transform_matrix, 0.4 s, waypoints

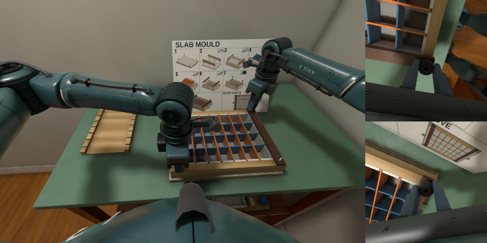R 582 -245 93, 0 0 -100, 70 -72 0, 26. L 323 26 93, 0 0 -100, -100 -9 0, 27. Base. Head 3 46. Camera 110 4 477, 70 3 -72, 5 -100 0
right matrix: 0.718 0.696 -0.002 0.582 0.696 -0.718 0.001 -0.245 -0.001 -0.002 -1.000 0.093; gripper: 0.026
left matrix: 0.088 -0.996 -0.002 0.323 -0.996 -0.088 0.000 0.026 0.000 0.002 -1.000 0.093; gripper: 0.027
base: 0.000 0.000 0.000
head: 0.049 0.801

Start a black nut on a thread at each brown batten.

right matrix: 0.714 0.701 -0.002 0.582 0.701 -0.714 0.001 -0.244 -0.001 -0.002 -1.000 0.093; gripper: 0.041
left matrix: 0.092 -0.996 -0.003 0.323 -0.996 -0.092 0.000 0.026 0.000 0.003 -1.000 0.092; gripper: 0.042
base: 0.000 0.000 0.001
head: 0.051 0.801
